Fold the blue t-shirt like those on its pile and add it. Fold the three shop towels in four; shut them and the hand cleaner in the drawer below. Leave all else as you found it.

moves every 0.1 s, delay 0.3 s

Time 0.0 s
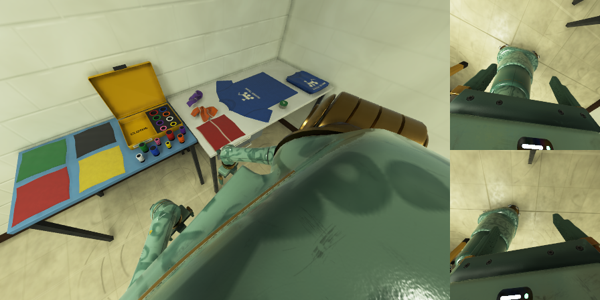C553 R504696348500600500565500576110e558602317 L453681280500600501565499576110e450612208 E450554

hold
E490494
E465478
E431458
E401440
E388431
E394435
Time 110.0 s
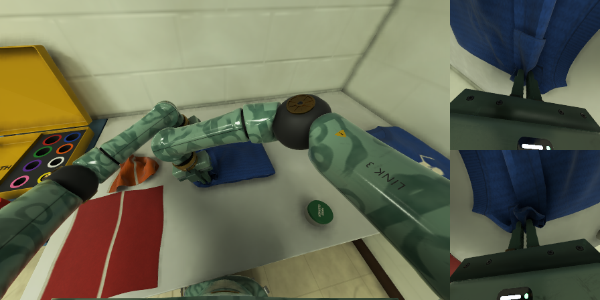C548 R484620317532595507593467519008e532541300 L475619369540585533414547482007e413578290 E500549

R500501500
hold
R500500499
hold
R500499499500500500505 L500499500500500500505
R500499500500500501500
R500498500499500502512 L500498499500500501512
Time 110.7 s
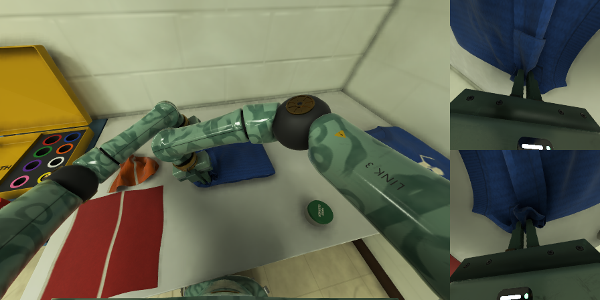C548 R484620317532594507593467519008e532541300 L475619369540585533414547482007e413578290 E500549

R500496500499500503500 L500496499500500502500
R500495499499500503507 L499494499500500502507
R500496499500499503500 L499495499500500502500
R500497499 L499496499
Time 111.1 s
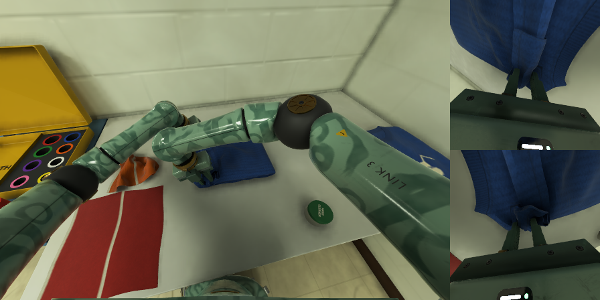C549 R484619317530595506593469519025e534541300 L475619369539586533413547482024e413577290 E500549

R500498500500500501500 L500498500500500501500
L500499500
hold
hold
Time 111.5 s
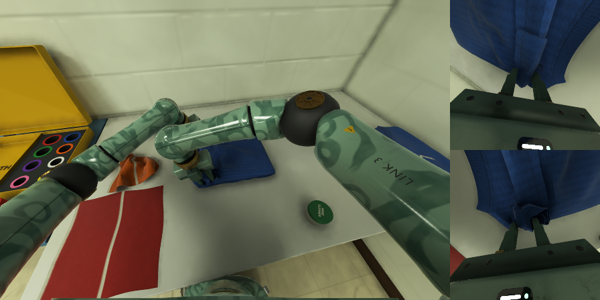C549 R484618317527596506594472520032e535540301 L474617369537587533412545482031e413576291 E500549

hold
R498500499500500501500 L498499499499500503500
R496500499499500503500 L496500498499500506500
R493500498499500505500 L493500498498500509500
R492500497499500507500 L491500498498500511500
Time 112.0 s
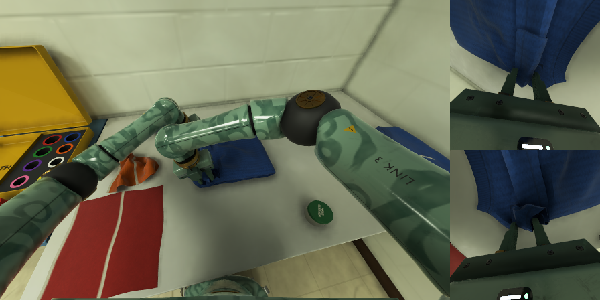C548 R483618317527596506594473519032e535540301 L474617369537587533412544482031e413576291 E500549

R490500497498500508500 L490500498497500512500
R490500498498500508500 L490500497497499513500
R490500498499500507500 L489500497497499513500
R488500497499500508500 L487499496497500513500
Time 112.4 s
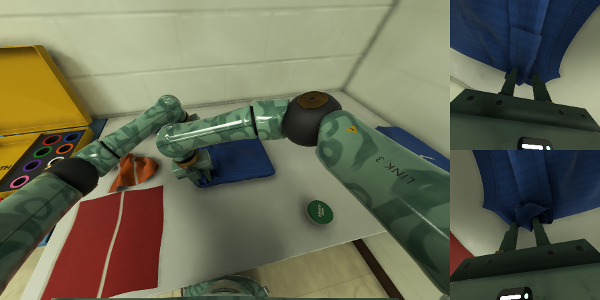C549 R480618316519598504596480520032e538542302 L471618368525592531407531481031e415573293 E500549

R484500495498500510500 L482499495497500513500
R481499495497500511500 L478498495497500512500
R484493497498500510500 L481493496498500509500
R488486499499500507500 L487486497499500506500
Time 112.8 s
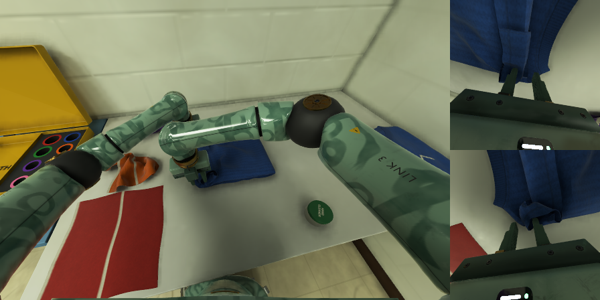C548 R476618315508600502598492520032e540544302 L466618367507596527403513480031e417570296 E500549

R494479500 L494479498499500504500
R499475501500500501500 L499476499
R507475504500500500500 L507475501
R514477506500500498500 L515477502
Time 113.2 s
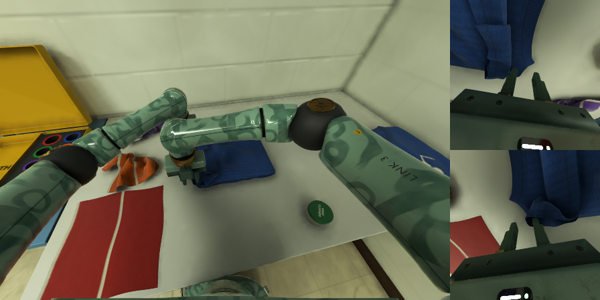C549 R470615314496600499598504520032e541543303 L459614365496597525402501480031e415566296 E500549

R518479508500500497500 L519479503
R517480508500500497500 L519481503
R514484507 L515484503
R511488505500500498500 L512488502
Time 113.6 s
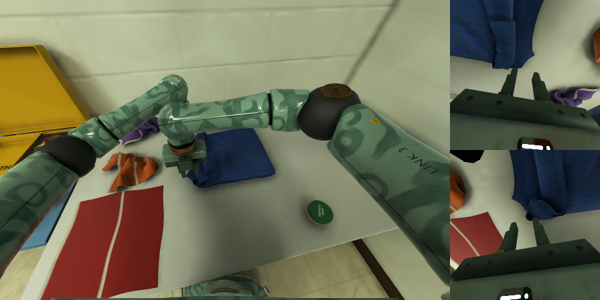C549 R473605316497600499598503520032e545537304 L463605366495597524402500480031e419561299 E500549

R506494502 L507493501
R502497500
hold
hold
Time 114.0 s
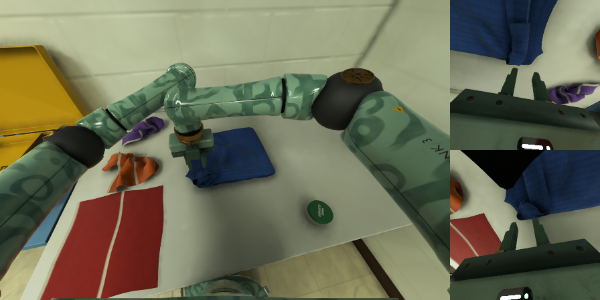C549 R478599319500600499598500520032e548533304 L469599367494597524402499480031e423558301 E500549

hold
B501493500
B504481500
B507467501
B509455501
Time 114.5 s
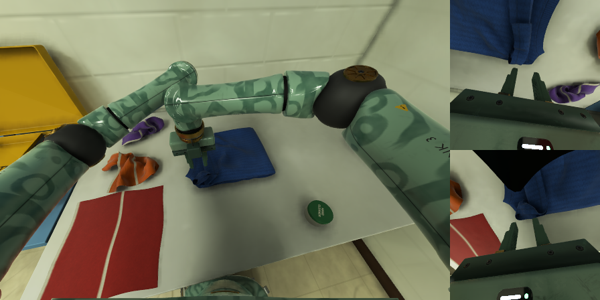C549 R479598319500600499598500520032e549533304 L469598367495597524402500480031e424558302 E500549

B510446501
B511440501
B512438501
B512439501
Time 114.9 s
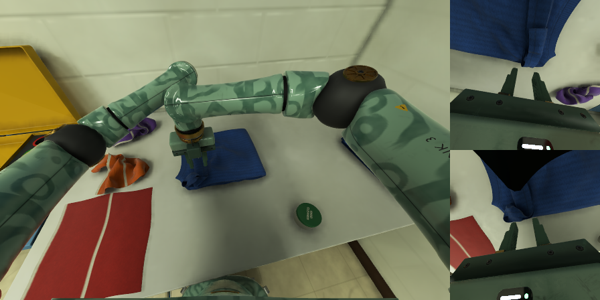C549 R479599319500600499598500520032e552533304 L469599367495597524402500480031e427558302 E500549

B511444502
B509453501
B507465501
B504479500
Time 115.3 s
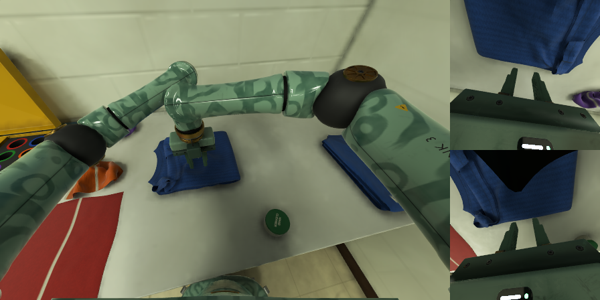C549 R479599319500600499598500520032e551533304 L469599367494597524402499480031e426558302 E500549

hold
hold
hold
hold
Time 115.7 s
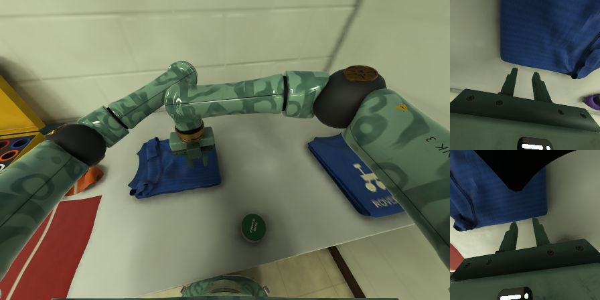C549 R478599319500600499598500520032e548533304 L469599367494597524402499480031e423558301 E500549

hold
hold
hold
R504503502500500501503 L504503500499500501503
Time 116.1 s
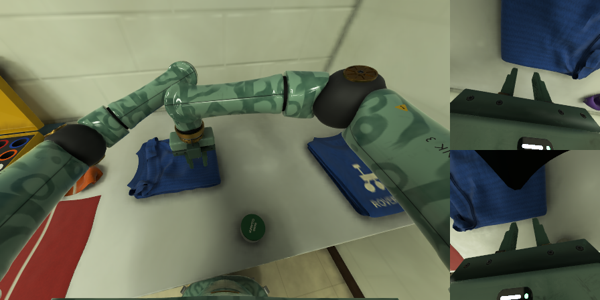C549 R479599319500600499598500520032e548533304 L469599367494597524402499480031e423558301 E500549

R508508506500500502509 L509508501497500502509
R513513510499500504500 L515513503494500502500
R516516512499501505505 L518516504493500503505
R517518513499501506500 L520517504493500504500
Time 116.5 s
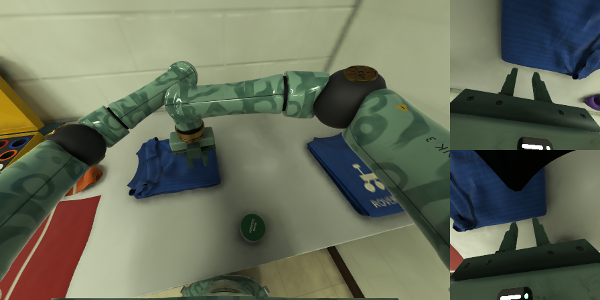C548 R480600320499600499598501520041e550534304 L470600368494597523402499480040e427558302 E500549

R517519512500500505500 L519518503494500504500
R514522509500500503500 L515521502496500502500
R511525504 L511524501
R506522501 L507522501
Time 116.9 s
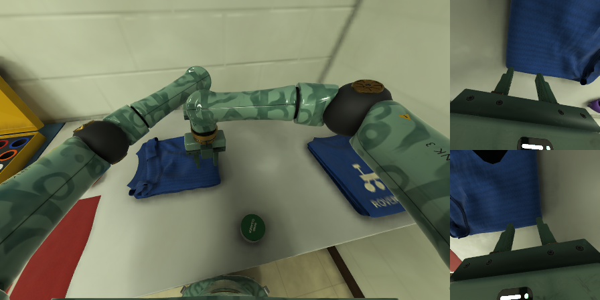C549 R486606325492600498598508519046e559541305 L477606369489599513402492480045e443556303 E500549

R504516500 L505517501
R502508500 L502508500
hold
R500499500
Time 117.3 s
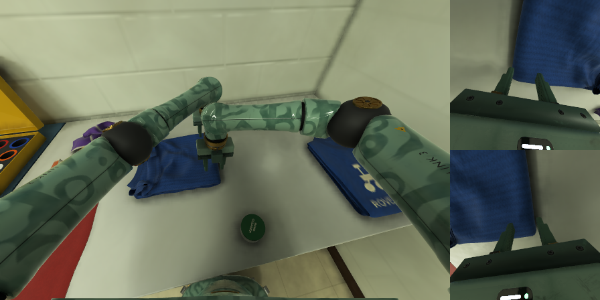C549 R490616327491600498598510519046e562547305 L481616370488599510402490480045e451558302 E500549

hold
hold
hold
R501499499 L501500500
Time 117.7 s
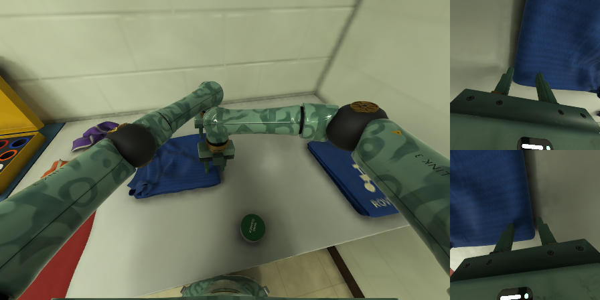C549 R490617327491600498598510519046e562548305 L482617370488599510402490480045e451558302 E500549

hold
R501499500
hold
hold
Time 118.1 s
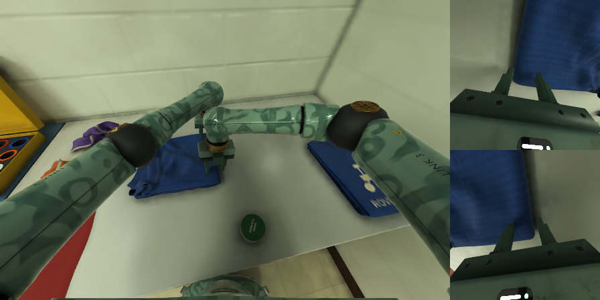C549 R491617327491600498598510519046e562548305 L482617370488599510402490480045e452558302 E500549

hold
R497505499 L500504500
R492514498 L500513500
R491516497 L500516499
R495511498 L500511500
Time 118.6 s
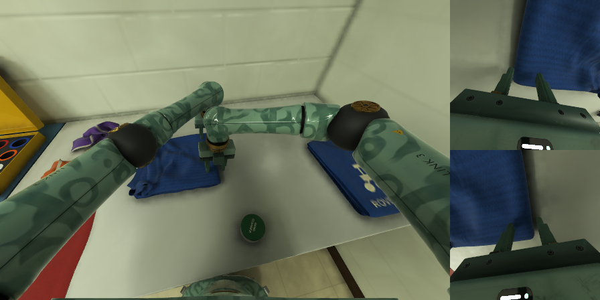C548 R490618327491600498598510519046e562548305 L482618370488599510402490480045e452558302 E500549

R499505499 L499505500
R500503499 L499504500
R500504499 L499504500
R499504500 L500504500
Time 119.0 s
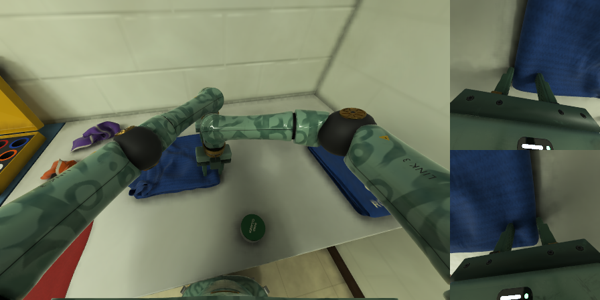C549 R488623327491600498598510519046e559551304 L482623370488599510402490480045e455559301 E500549

R500504500 L499503500
R500503499 L499503500
R500503499500500500492 L499503500500500500492
hold
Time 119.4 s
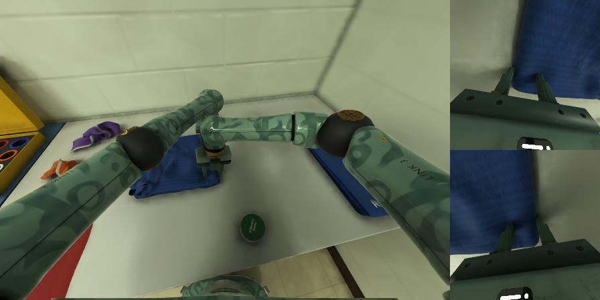C548 R488624327490600498598510519046e559552304 L482624371488599510402490480045e456559301 E500549

R500503500
L500503500
R500504499500500500492 L499503500500500500492
R499504499 L498504500
R499503499500500499493 L498504500500500499492
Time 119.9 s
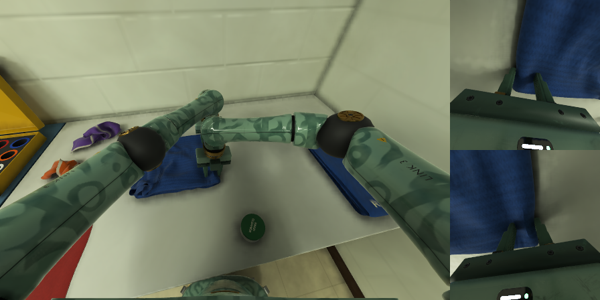C548 R488624327490599498598510519038e559553304 L482624371488599510402490480038e457559301 E500549

R498503499 L497503500
R498504499499500499491 L497504499499500499493
R497504499 L497504499
R497504499500500500492 L498503500500500500492
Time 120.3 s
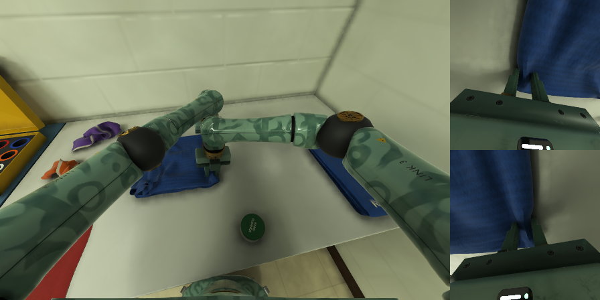C548 R487624327490599499598510519026e559553304 L481624371488599510402490480024e455560301 E500549

R497503499 L497504500
R497504498500500499493 L496504500500500500493
R497504498 L495504499500500499493
R497505499499500500495 L495504500
